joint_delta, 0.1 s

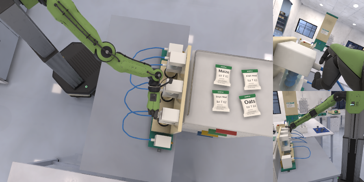R joints -2 59 35 -74 125, 111 -830 284, -27 -47 -84, -73 -48 50, 16, tips 17 26 106, 17 68 108, 7 44 70, -11 42 61. Torso joints 914. Base. Camera -69 -879 1533, 15 17 -97, 74 -67 -1

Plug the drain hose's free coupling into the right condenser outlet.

R485503524479508499t500500500i500500500m500500504r501498503 B500500500
